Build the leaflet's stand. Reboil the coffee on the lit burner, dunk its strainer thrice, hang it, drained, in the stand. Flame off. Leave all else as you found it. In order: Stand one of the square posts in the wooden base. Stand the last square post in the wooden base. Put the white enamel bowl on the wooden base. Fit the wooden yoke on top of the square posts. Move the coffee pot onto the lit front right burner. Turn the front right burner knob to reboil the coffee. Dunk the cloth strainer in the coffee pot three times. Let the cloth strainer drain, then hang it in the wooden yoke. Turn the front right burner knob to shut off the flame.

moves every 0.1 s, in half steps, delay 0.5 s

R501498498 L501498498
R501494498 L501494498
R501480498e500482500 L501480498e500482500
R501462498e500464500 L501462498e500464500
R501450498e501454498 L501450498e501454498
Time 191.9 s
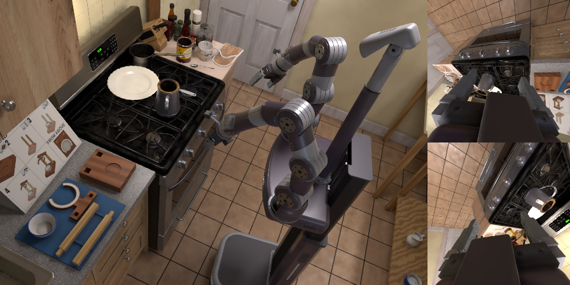C550 R590779584461590520411470465094e626682521 L539787500486588544425520437094e585689443

R501446498e501456494 L501448498e504454497
R499450497e500456496 L501452498e501456498
R499460497e498456504 L499462497e496458503
R501476498e497464510 L499476497e493468505
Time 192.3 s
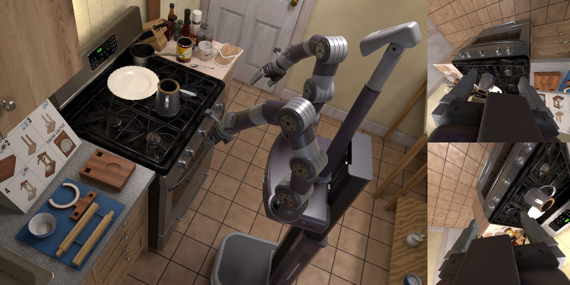C550 R590775584461590520411470465094e626679521 L539783500486588544424519437094e586685443

hold
hold
L501500498
hold
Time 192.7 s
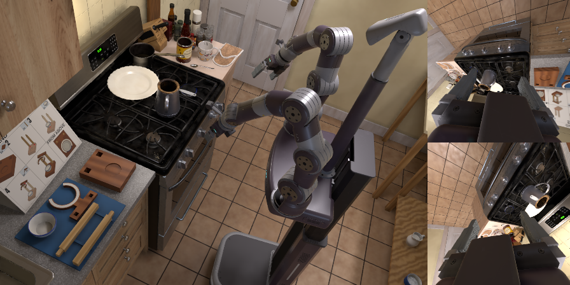C550 R590766583461590520411470465094e626672520 L540774500486588544425519437094e586678442

hold
B502501500
B507505498
B514511496
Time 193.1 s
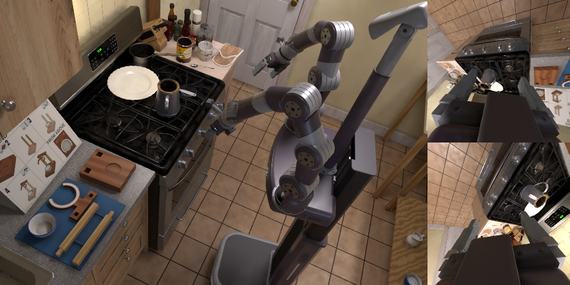C550 R590764584461590520411470465094e626667521 L539773500486589544425519437094e585674443

B522518494
B530523492
B537528490
B543532489
R496500500 B547536487
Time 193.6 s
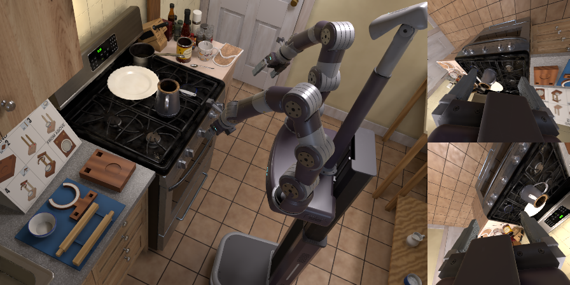C550 R589764584461590520411469466094e625667521 L539772500486588544424519437094e584674443

B551539486
B554541486
B556542485
B556542485
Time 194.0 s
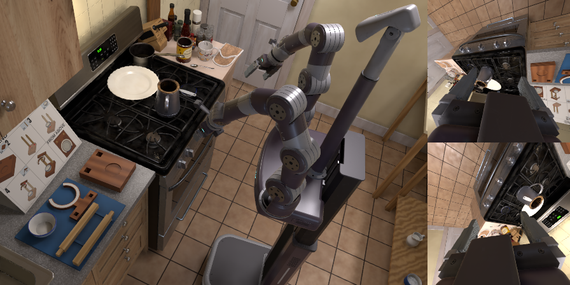C550 R578764578462590521411469467094e612667515 L526772496487588545423519439094e569674438

B556543485
B555541486
B552539486
B548536487
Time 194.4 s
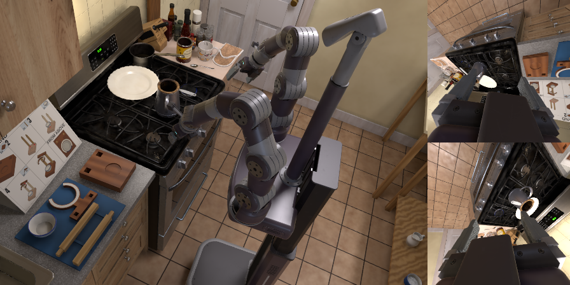C550 R558764570463590522409469471094e590667505 L502772490489589545421519442094e544674430

B542533488
B537528490
B531523492
B524518494
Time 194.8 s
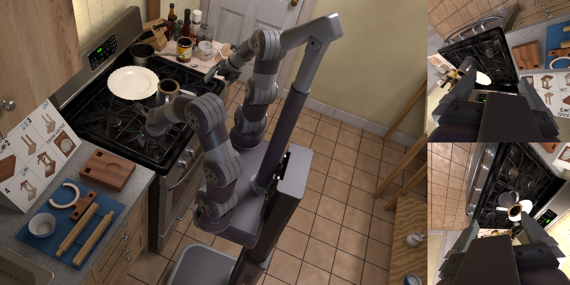C550 R534764561464590524408470475094e564667496 L475773484491588546418520446094e515674422

B516513496
B508507498
hold
hold
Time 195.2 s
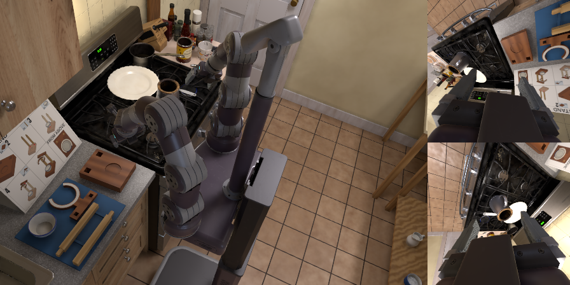C550 R515764555465590525407470478094e543667489 L454773480493588546416520449094e492674417

hold
hold
hold
hold
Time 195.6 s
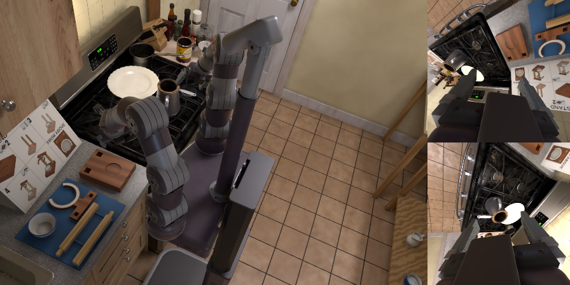C550 R507764553465590525407470480094e535667486 L445773479493588546416520450094e482674415

hold
hold
hold
R497500496503492499460 L501502494498508504460
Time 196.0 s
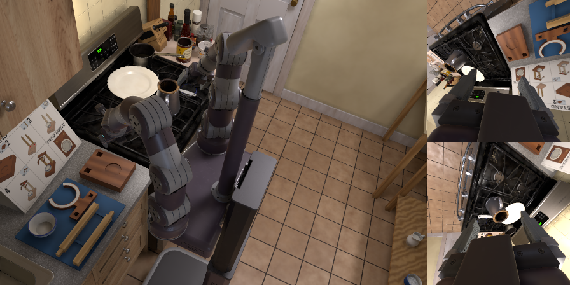C550 R509764554465590525407469480094e535667486 L447772479493588546416519450094e482674415

R489502494505482496460 L497508489493516508460
R482502495506474494460 L495514484490524510462
R479504493508466493460 L493516480489530512500
R477504492511462492460 L494518478488534514500
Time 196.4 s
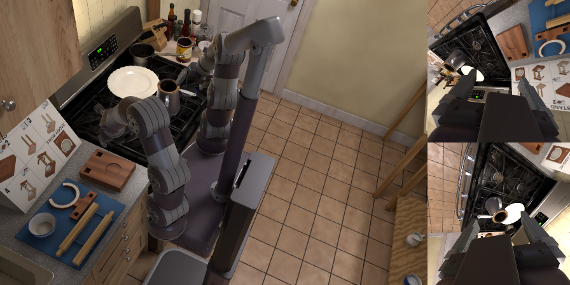C550 R508764553465590525407470480094e535667486 L446773479493588546416520450094e482674415

R477504492511462492476 L495518477488534514500
R477502492510462494500 L496518477486534513500
R477504492510464494500 L496518477487534511500
R477504492510464494500 L495518479487536511500
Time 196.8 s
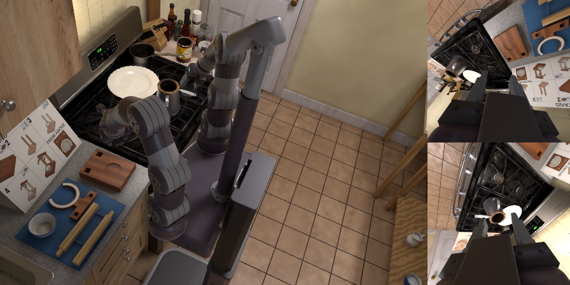C550 R506764553464591523410474465039e534667488 L445775477494590542409512461044e481674416

R477504492510462494500 L494518478487536511500
R477502492510462494500 L494516478487536511500
R477504492510462494500 L495516477488536509500
R477504492512462495500 L495518477486536508500
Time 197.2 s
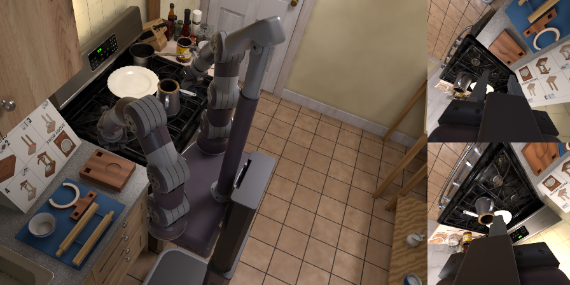C550 R501766552463591520422482440000e534668490 L444779473495594535401500484044e479676418

R479504493512462495500 L495518477486536508500
R479504493512462495500 L495516479486536508500
R478504490509462496500 L495516479486536508500
R477504492509464496500 L495516479487536507500
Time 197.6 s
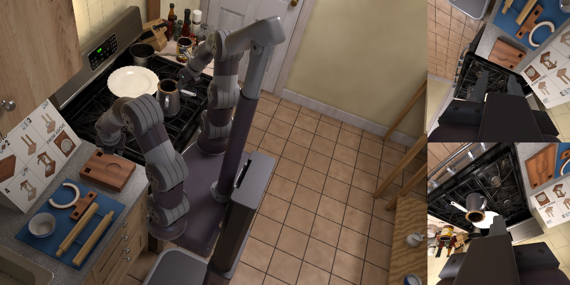C550 R496767550463591517441491420000e533668492 L443783468495596527401492511044e477677419

R477504492511464497500 L495518477487536507500
R477504492514462496500 L495518477488536505500
R477502492512462495500 L496516477488536505500
R478504490511462497500 L496516477486536504500
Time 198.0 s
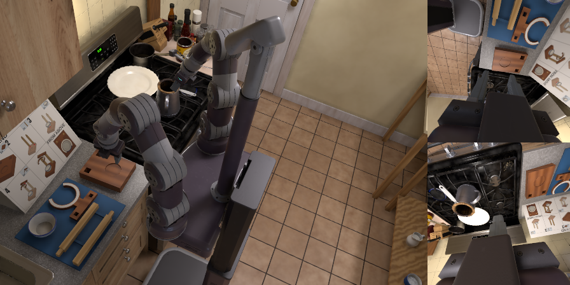C550 R492768549463592515462499407000e531668493 L442786465496598520407489535044e475678421

R480504491511462497500 L495516479486536504500
R479502493513462498500 L495516479486536504500
R477504492513462498500 L495514479486538504500
R477504492511464497500 L494514478487538502500
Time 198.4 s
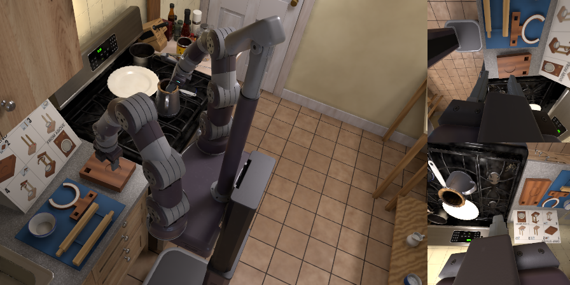C550 R486770548462592512493510401000e529669496 L440790460495599511423489562044e473680423

R477504492511464497500 L494516478487536502500
R477504492513462498500 L496516477487536502500
R477504492513462498500 L496516477487536499500
R480502491512464500500 L496514477487536499500
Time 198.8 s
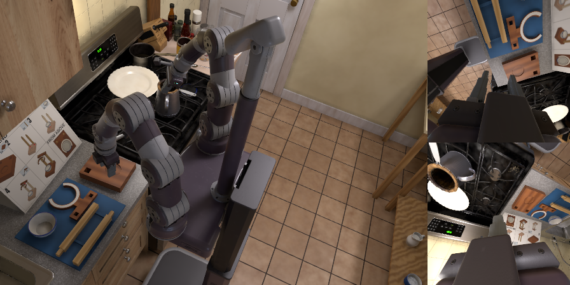C550 R481771547462592509517517403000e528670498 L439794456495600503440494579044e471681425

R479504493512464500500 L495514479487538499500
R477504492513462498500 L495516479487538499500
R477504492513462498500 L495516479487536499500
R477502492513464501500 L495514479488536498500
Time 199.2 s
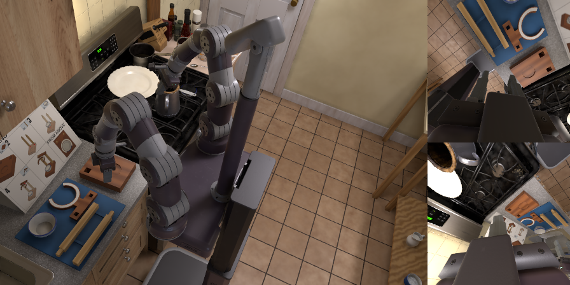C550 R476772546462592507543524413000e525671500 L438797452493600496464501593044e469683427

R480504491513464501500 L495514479486536497500
R479504493514462499500 L495514479486536497500
R477504492513462498500 L495514479486536497500
R477504492512462500500 L495514479486536497500
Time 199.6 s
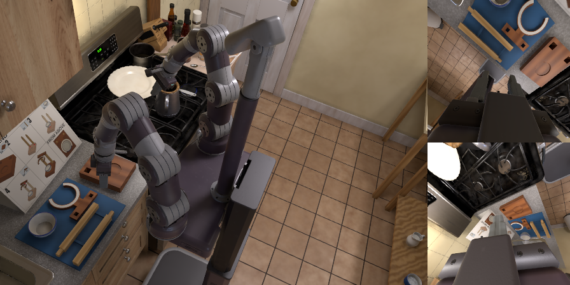C550 R470774544462593505568531433000e522672502 L436801447491599487494513599044e467686430

R477504492513462501500 L495514479487536495500
R477502492513464501500 L495514479487536495500
R478502490513464501500 L495514479487536495500
R478504490513462501500 L495514479485536494500
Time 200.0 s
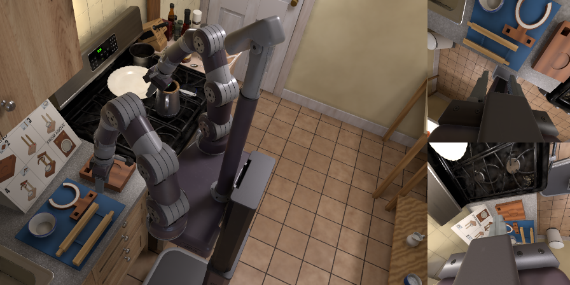C550 R465775543462593504583536458000e519673503 L435805444489597480521522595044e465689432

R477504492513462501500 L495514479485536494500
R477504492513464501500 L495514479486536492500
R479504493513464501500 L495514479486536492500
R477504492515464501500 L495514479486536492500
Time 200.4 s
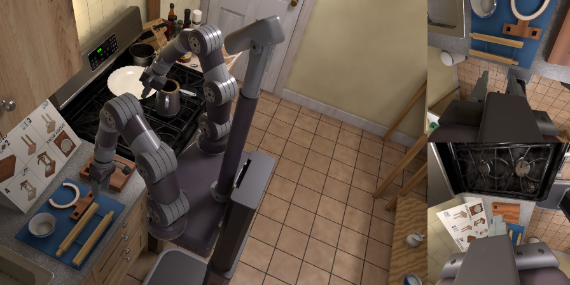C550 R460776542462592502591538485000e516675504 L434808440486595473546530584044e463692434

R477504492515464501500 L495514479486536492500
R477504492515464501500 L494514481486534492500
R476504494513464501500 L494514481487534491500
R476502494513462501500 L494514481485536490500
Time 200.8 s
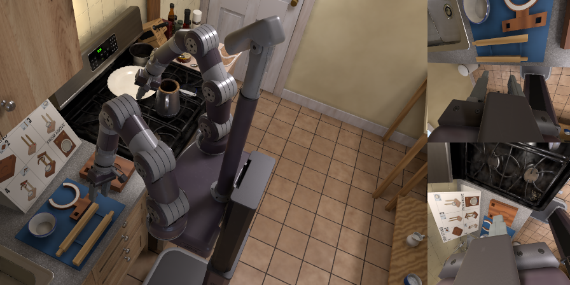C550 R455777541462592501592538511000e514676505 L432811436484593468565535567044e461694436

R477502492515462501500 L497514480485536490500
R477504492515464501500 L497514480485534490500
R477504492515464501500 L495514479485534490500
R474504493515464501500 L494514481485534490500
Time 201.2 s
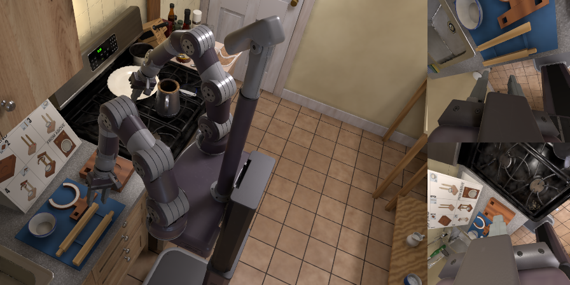C550 R450779540461592501585536539000e511678506 L431814432480591463582536544044e459698438

R476504494515464501500 L495516479486534488500
R477504492515464501500 L495520477486534488500
R477504492515464501500 L493526476484534487500
R475504491517464502500 L493538471484532484500
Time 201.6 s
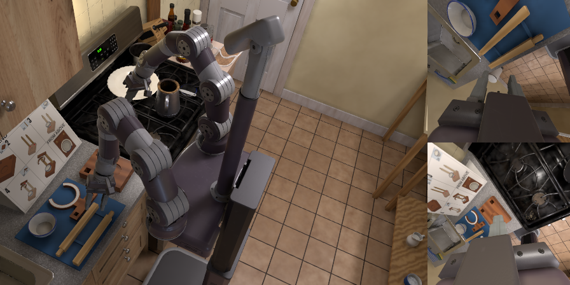C550 R445780539461592500570530564000e507680506 L430817429477588458593532517044e457701439

R474504493516464504500 L493550467485530482500
R474504493514464503500 L492566461485524482500
R477504492515464501500 L491576458486520483500
R477504492517466502500 L494568465489514487500
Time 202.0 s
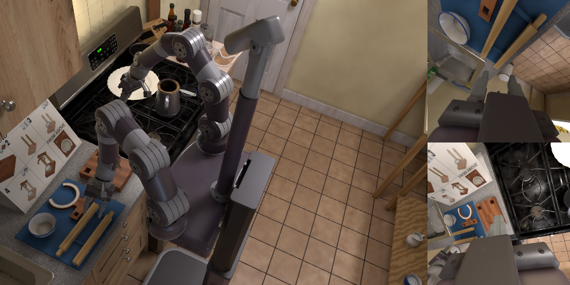C550 R439781538460592500550522584000e504682507 L428821425474586455597524490044e455705440

R479504493515468501500 L496548475493508492500
R485502494511474501500 L499524486
R491500495508482502500
R496498498
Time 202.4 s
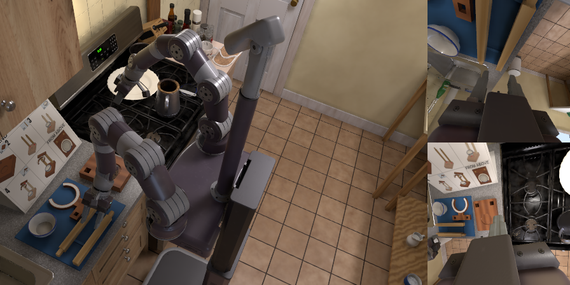C550 R434782536459591499526512596000e501684507 L426832418475583450594509467044e448717441

R501498498502498501500
R501498498
hold
hold
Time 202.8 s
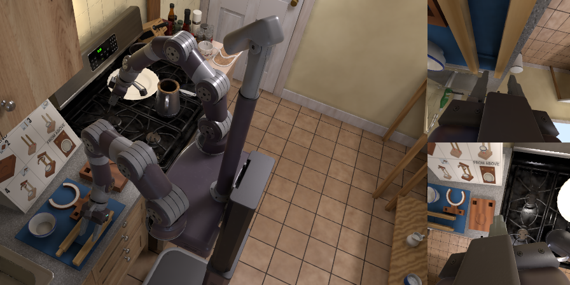C550 R428784535458591499501501600000e498687507 L424843412478582447592500461044e442728441

hold
R504496497
hold
L504498497
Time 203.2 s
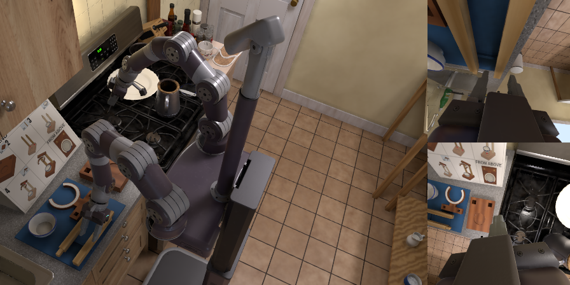C550 R428784535458591500499500600000e498687507 L425843413477582447592500461044e443728441

R504498497
L501498498
hold
L500508496
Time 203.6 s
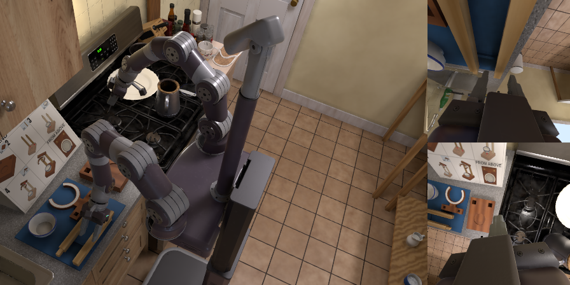C550 R428783535458591500499500600000e498687507 L424843413477582447592500461044e443728441

L501526489
L501540485
L500548484
L498546487
L499540490
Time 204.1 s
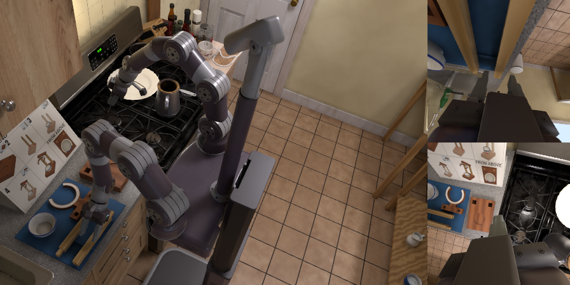C550 R428783535458591500499500600000e498686507 L424843413477582447592500461044e443728441

L499528493
L502512496
hold
L501502498501500498460
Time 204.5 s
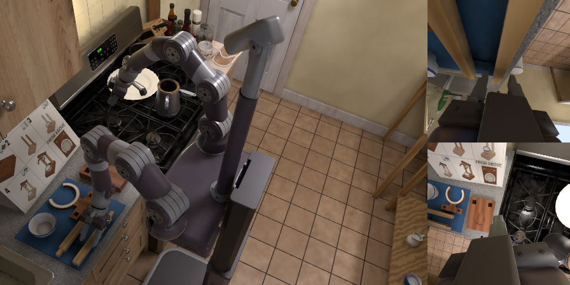C550 R428783535458591500499500600000e498686507 L424851410478582447592500461044e441736440

L501500498501500498460
L502500496500500500460
L502500496500500500490
L502500496500500500490
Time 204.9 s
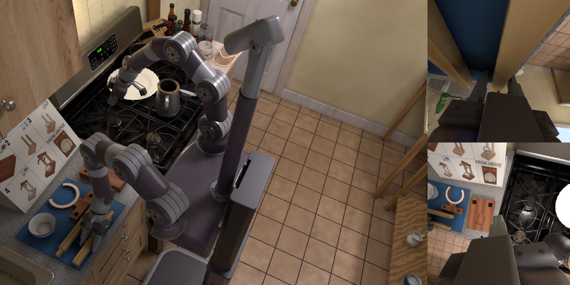C550 R428783535458591500499500600000e498686507 L424857409477582447592500461044e440742439

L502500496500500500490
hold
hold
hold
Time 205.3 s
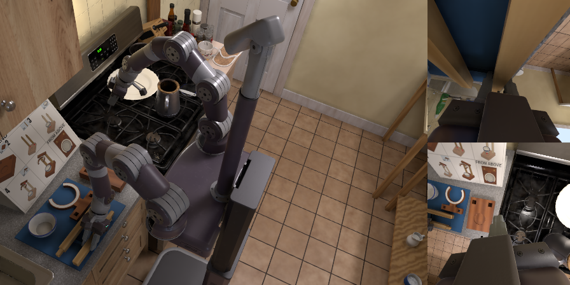C550 R428784535458591500499500600000e498687507 L423857409477582447592500461027e440742439

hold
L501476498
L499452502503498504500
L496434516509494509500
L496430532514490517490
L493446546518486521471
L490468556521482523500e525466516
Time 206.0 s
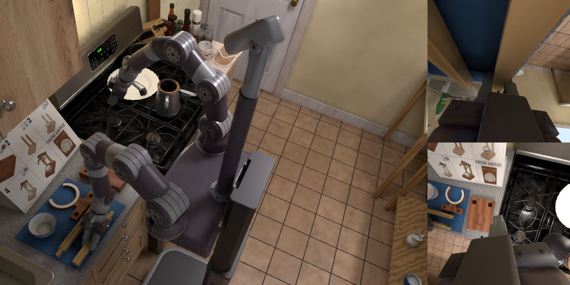C550 R428783535458591500499500600000e498686507 L424857409477582447592500461027e440742439

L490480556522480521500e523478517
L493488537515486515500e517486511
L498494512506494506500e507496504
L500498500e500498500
